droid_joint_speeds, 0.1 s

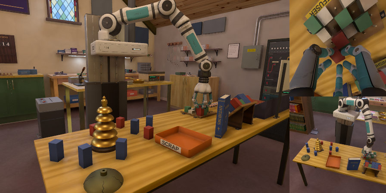R joints -58 69 80 2 32 45, 365 499 791, -2 -1 -100, 98 20 -2, 36, tips 0 -28 146, 26 -8 145, 10 23 144, -10 23 144, -25 -7 145. Torso joints 813. Camera 1189 -280 1055, -89 42 -19, 42 91 2

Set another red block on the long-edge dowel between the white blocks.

[0.14, -0.31, 0.40, 0.00, -0.08, -0.19, 0.75, 0.000, -0.015, 0.009, 0.020, -0.011, 0.010, 0.032, 0.012, 0.010, -0.025, 0.012, 0.010, -0.022, -0.012, 0.004, 0.000]
